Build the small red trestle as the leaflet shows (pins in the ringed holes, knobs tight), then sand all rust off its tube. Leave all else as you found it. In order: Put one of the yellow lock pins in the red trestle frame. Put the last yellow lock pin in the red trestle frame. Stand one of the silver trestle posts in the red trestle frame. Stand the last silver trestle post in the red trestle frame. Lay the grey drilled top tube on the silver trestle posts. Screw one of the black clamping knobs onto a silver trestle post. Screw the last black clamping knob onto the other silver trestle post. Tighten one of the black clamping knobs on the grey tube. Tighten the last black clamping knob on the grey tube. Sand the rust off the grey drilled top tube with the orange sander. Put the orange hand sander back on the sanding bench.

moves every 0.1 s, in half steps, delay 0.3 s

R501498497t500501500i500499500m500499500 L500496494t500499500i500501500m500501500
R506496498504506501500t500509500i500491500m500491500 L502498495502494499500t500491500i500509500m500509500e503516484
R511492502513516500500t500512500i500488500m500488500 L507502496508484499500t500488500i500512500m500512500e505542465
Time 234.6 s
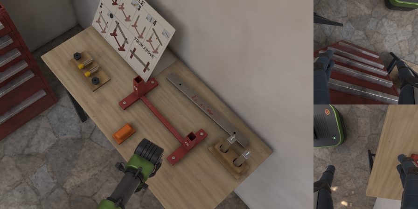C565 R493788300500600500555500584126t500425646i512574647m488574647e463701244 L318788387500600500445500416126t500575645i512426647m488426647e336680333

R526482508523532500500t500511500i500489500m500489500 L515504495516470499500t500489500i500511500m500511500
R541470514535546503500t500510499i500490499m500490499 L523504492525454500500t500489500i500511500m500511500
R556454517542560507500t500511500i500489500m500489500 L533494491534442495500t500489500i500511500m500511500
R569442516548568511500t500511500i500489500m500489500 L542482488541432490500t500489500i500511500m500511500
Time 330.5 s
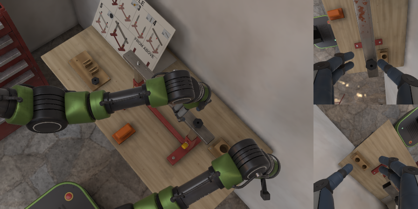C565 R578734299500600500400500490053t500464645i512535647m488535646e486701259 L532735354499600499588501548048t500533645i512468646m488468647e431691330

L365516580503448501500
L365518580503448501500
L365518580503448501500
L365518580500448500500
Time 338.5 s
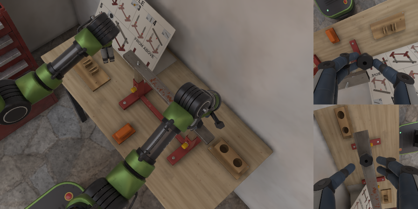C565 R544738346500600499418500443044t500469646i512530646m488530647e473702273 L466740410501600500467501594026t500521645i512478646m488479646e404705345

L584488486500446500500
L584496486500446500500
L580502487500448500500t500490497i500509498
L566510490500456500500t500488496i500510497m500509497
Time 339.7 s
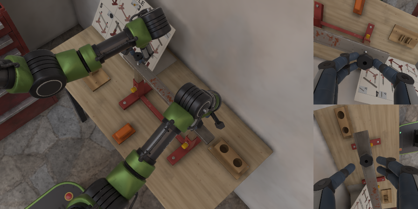C565 R544738346500600500417500444044t500469646i512530646m488530647e473702273 L492738406501600499418502557026t500522645i512478647m488479646e430684354

hold
hold
R499498496 L495498498
hold
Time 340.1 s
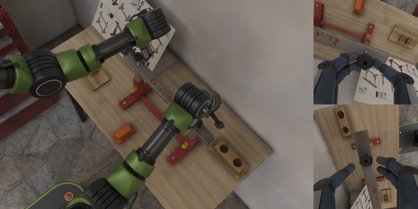C565 R544738346500600500417500444044t500469646i512530646m488530647e473702273 L492738406501600499418502557026t500522645i512478646m488479646e430684354

hold
hold
hold
R497500499 L497500499
R497504499 L497504499
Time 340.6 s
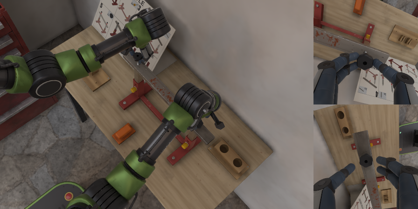C565 R544738346500600500417500444044t500469646i512530646m488530647e473702273 L491738406501600499418502557026t500522645i512478646m488479646e429684354

R497508499 L497508499
R497512499 L498510501
R497512499 L498512501
R499514498 L498512501
R499512498 L497512499
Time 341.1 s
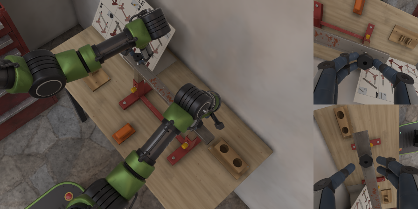C565 R544739346500600499417500444044t500469646i512530646m488530647e473702272 L491739406501600499418502557026t500522645i512478646m488479646e429684354

R497514499 L497512499
R497512499 L497514499
R497512499 L497514499
R497512499 L497514499
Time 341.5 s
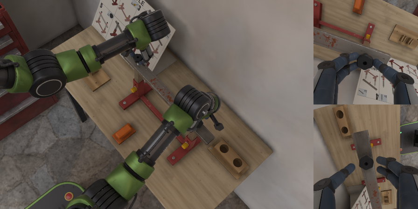C565 R544742346500600499417500444044t500469646i512530646m488530647e473702272 L492741407501600499418502557026t500522645i512478646m488479646e430684354

R497512497 L497514499
R497512497 L497514499
R497512497 L497514497
R497510499 L497510497
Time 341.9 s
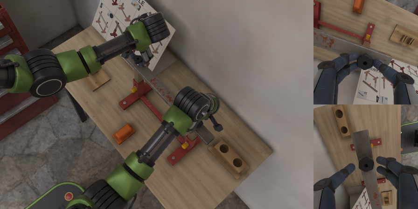C565 R544744346500600500417500444044t500469646i512530646m488530647e473702272 L492744407501600499418502557026t500522645i512478646m488479646e430684354

L497506499
Lt500490497i500509498m500508498
R499500498 Lt500491498i500508498
Lt500490496i500509497m500509497
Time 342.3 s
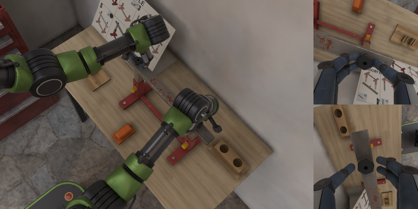C565 R544746345500600499417500444044t500469646i512530646m488530647e472703272 L492746407501600499418502557026t500522645i512478646m488479646e430683354

Lt500488496i500511497m500510497
Lt500487495m500511496
Rt500509500i500492500m500491500 L497500497501502502500t500484494i500514495m500513495
R497498499502504499500t500502500i500499500m500498500 L497498497501504502500t500483494i500515495m500514495
R497498499502508499500t500508498i500494499m500493499 L496496495501508504500
R497498499500510500500t500505500i500496500m500495500 L497496497503510501500
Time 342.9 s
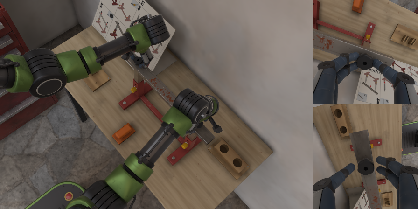C565 R544746345500600500417500444040t500471646i512528646m488529647e472703272 L492746407501600499418502557025t500521644i512478646m488480646e430683354

R497498499500530500500 L497498497503534501500t500489496i500511497m500509497
R497498497500566500500t500498501i500497501m500496500 L499498498500574500500i500510497
R497500497500602500500i500496501m500501500 L497498497500614500500
R497498499500626500500t500508497i500496499m500494498 L497498499500640500500t500487496i500511497m500510497
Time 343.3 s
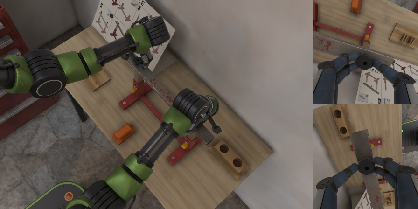C565 R544746345500600500414500448029t500477645i512523646m488523647e472703272 L492746406500600500421500562025t500522644i512478646m488480646e429684353

R498498501499636498500t500517494i500491496m500489496 L496498499502650499500t500485495i500512496m500511496
R500496500499640498500t500521492i500487495m500485495 L497498499502654499500t500483494i500514496m500513496
R500496500499640498500t500518493m500485495 L497498499504656499500
R499494498497640499500 L497498499504656499500
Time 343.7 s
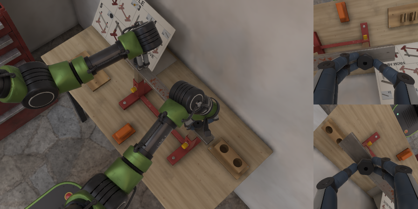C565 R544746345498600500400498504025t500478645i512520646m488521646e473699278 L492746406500600498474502597026t500522644i512478646m488480646e420695348

R499494496497640499500t500517494 L498496501503632497500
R499494496497640499500 L498496501503588497500
R499494496497618499500
R498494494497580499500
